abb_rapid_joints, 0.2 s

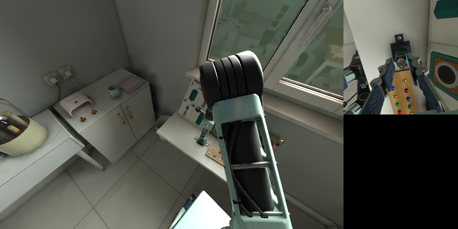R joints -63 50 -26 102 36 36 90, 393 341 105, 0 1 -100, 96 26 0, 30. Torso joints 388. Base. Camera -28 190 798, 43 45 -78, 72 -69 0
MoveAbsJ [-63.2,50.1,-26.5,102.0,35.8,36.4,90.1], vmax, fine, tool0;
g_MoveTo 29.9;
Set_torso [387.5];
Set_base [0.0,0.0,0.0];

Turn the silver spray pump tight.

MoveAbsJ [-58.6,48.7,-20.5,101.8,28.2,34.7,69.6], vmax, fine, tool0;
